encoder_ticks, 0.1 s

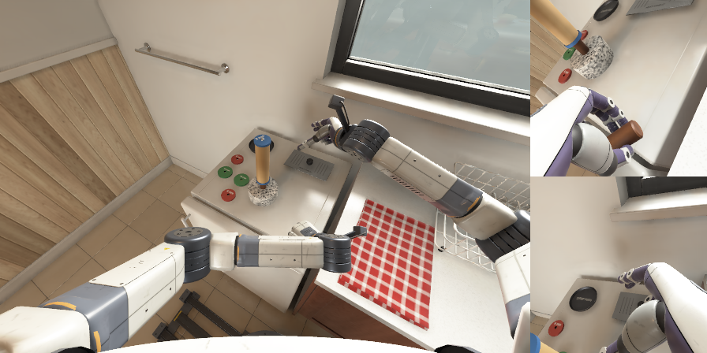R joints 51 45 -55 109 28 -58 107, 647 -139 301, 38 64 -67, 86 -51 -1, 96, tips 15 -12 123, 24 106 124, 7 106 125, -10 40 66, -21 39 59. L joints 43 -7 -91 85 9 -104 114, 407 -132 56, 2 -4 -100, -90 -44 0, 22, tips 15 -28 124, 24 -65 125, 6 -65 125, -10 -40 60, -21 -40 55. Torso joints 857. Base. Head 0 49. Camera 128 -1 715, 65 0 -76, 0 -100 0
2627,2563,1426,3286,2368,1384,3269,96,15,-12,123,24,106,124,7,106,125,-10,40,66,-21,39,59,2538,1970,1014,3010,2146,859,3343,22,15,-28,124,24,-65,125,6,-65,125,-10,-40,60,-21,-40,55,857,0,0,2048,2046,2610

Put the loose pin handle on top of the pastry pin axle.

2628,2562,1426,3286,2368,1382,3269,96,15,-12,124,24,106,124,7,106,125,-10,40,66,-21,39,59,2569,2053,1057,3152,2130,873,3368,7,17,-44,120,23,-57,123,6,-58,123,-10,-40,58,-21,-40,54,856,0,0,2048,2045,2610
